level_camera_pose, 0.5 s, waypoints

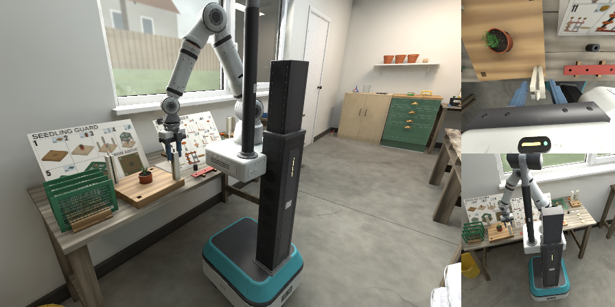R -249 339 881, -1 100 0, 58 1 82, 44. Base. Camera 1209, 0 35 94, 100 0 0
R438585470499600500558501582044 B500500500

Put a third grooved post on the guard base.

R437556483
